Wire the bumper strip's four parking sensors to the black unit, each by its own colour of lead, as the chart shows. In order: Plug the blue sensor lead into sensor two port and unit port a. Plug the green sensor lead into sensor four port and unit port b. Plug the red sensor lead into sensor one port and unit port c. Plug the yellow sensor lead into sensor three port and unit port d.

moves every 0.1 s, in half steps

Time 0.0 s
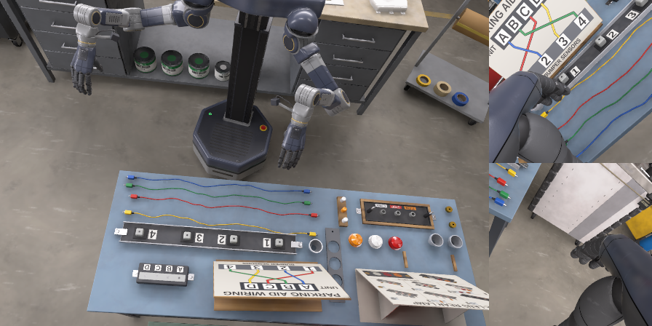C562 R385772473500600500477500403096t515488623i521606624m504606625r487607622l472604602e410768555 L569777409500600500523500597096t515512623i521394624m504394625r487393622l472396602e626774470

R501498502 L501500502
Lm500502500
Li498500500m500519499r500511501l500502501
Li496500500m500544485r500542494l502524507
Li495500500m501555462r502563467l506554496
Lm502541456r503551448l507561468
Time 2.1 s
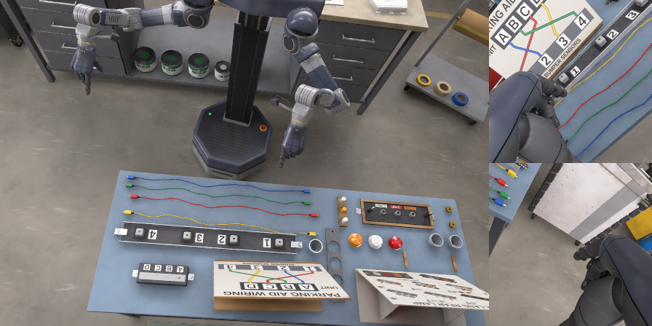C562 R385771472500600500477500403072t515488623i516605624m506544574r490540567l479539560e410768555 L569777409500600500523500597072t515512623i515394624m506456574r490459566l479461560e626774470

Rr500500498 B525486515
Rr500500499 B536479522
B545474526
B550472529
B552471531
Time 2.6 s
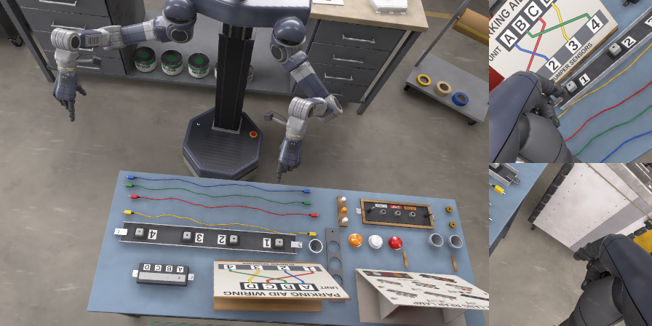C562 R376772438501600500486500401072t515488623i516605624m506544574r490540566l479539560e395768527 L564777393500600500514500599072t515512623i515394624m506456574r490459566l479461560e617774460

B551472530
B546474527
B538478523
B528484517
L505496508 B517491510
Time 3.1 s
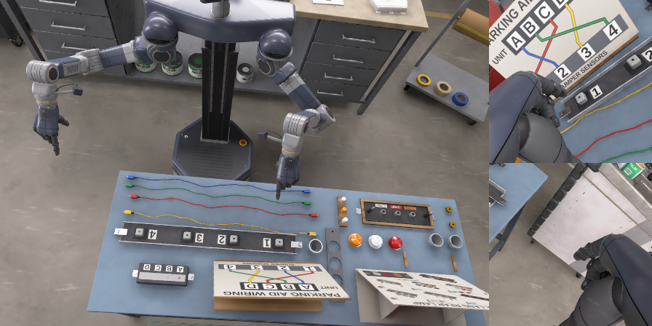C562 R370772406501600501495501400072t515488623i516605624m506544574r490540566l479539560e380768494 L562777377500600500505500600072t515512623i515394624m506456574r490459566l479461560e608774449

hold
hold
hold
hold
hold
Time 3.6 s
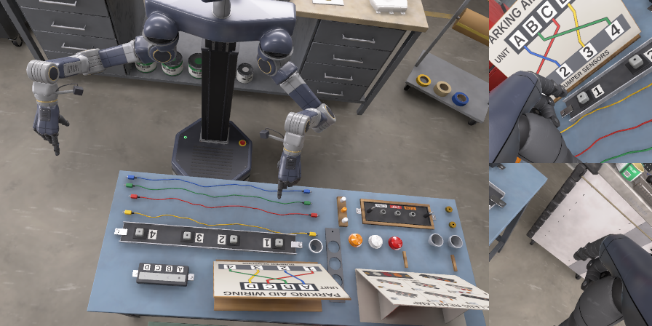C562 R371772407500600500495500400072t515488623i516605624m506544574r490540566l479539560e380768492 L563777378500600500505500600072t515512623i515394624m506456574r490459566l479461560e608774448

hold
hold
hold
R512504504501500504500t500502501i500498501 L510504508499500496500t500498501i500502501
R523512502501500509500t500510501i500490501 L517512511500500493500t500490502i500510502
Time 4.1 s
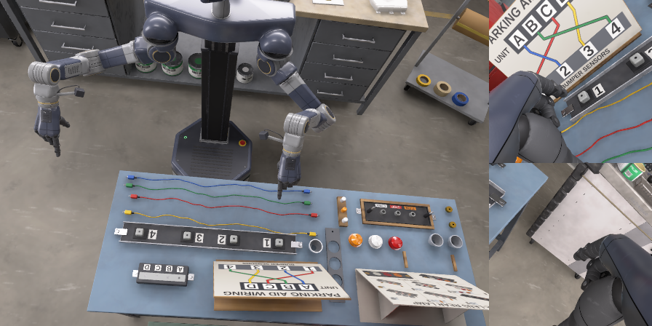C562 R372773406498600501495501400070t515489623i516604624m506544574r490540566l479539560e380768492 L564778378502600500505500600070t515511623i515396624m506456574r490459566l479461560e608774448

R533520500500500512500t500512501i500488501 L523518514500500488500t500488501i500512501
R543524500500500514500t500513501i500488501 L530522516499500484500t500487501i500511500
R552530502500500519500i499488500 L535526520500500481500
R557532503500500522500i500487500 L540530524499500479500i500509499
R560536501500500522500t500503498i500489500e508518502 L542532525497500478500t500497498i500512500
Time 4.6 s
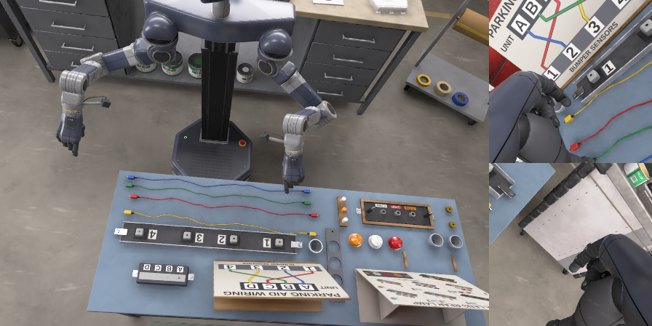C562 R384781406482598501495500400044t515504625i515582625m506544574r490540566l479539560e382775493 L573785383519598499505500600046t515496625i516414625m506456574r490459566l479461560e611777455

R562538500501500523500t500508499i500488500 L544534524499500477500t500493499i500513500
R562538500501500523500t500510500i500489500 L542534525499500477500t500490499i500512500
R562538500501500523500t500511500i500495500 L542534525499500477500t500489500i500506500e513508542
R562538500501502523500t500511500i500496500 L542534525499498477500t500489500i500505500
R560540501501502523500t500510500 L541536523499500477500t500490500i500504500
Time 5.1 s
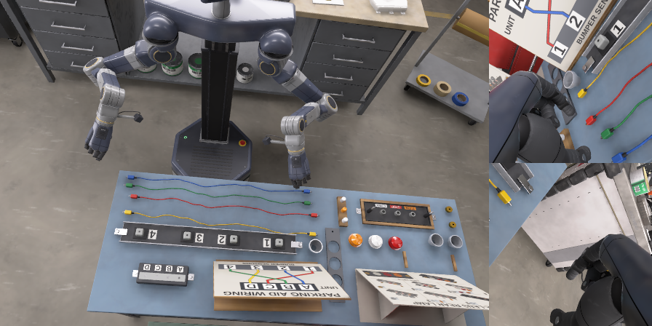C562 R400791405460592502494500400024t515518624i515572626m506544574r490540566l479539560e385779490 L586795389540592498504500600025t515482624i516427625m506457574r490459566l479461560e614781467

R559544502501500523500t500502500i500493499l500500499 L539538523499500477500t500498500i500505500
R556546502501500523500t501514497i502482495m500500498r500501498l500500498 L536540522499500477500t501486497i502518496m500500498r500500498l500500498
R553548501501500523500t500502499i500498499m500500501r500501500l500500499e512508464 L535544520499500477500t500499500i499501500m501500500r500501500l501500500
R548552500501500523500t501513497i501492498m500500499r500501499l500500499e513508461 L532546520499500477500t501486497i501511497m500500499r500500498l500500499
R543554500503500522500t499496501i498510502m500500501r500500501l500500501e515512461 L529546519499498479500t499504502i498491502m500500501r500500501l500500501
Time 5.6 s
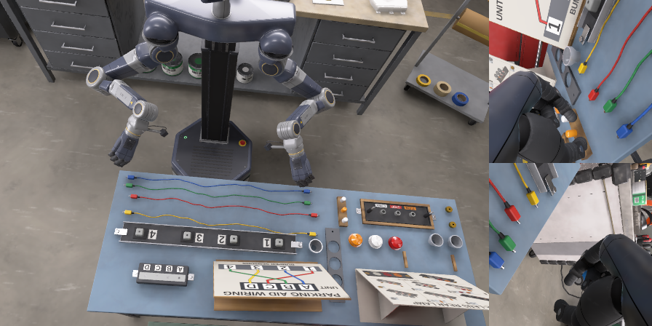C562 R414805405441581503494500400007t516530623i516561623m506544573r490541565l478539559e388783481 L596806394559581498504500600008t516470623i516439624m506457573r490460565l479461559e615786479

R539552501501500521500i499508502 L525544517499498479500t499503501
R532546501500500519500 L520540513500500481500m500500501
R524540501500500514500 L517534511499502484500e501500521
R517530501499500510500 L511526510500500488500t500501500
R512522504500500507500 L507518507500500493500
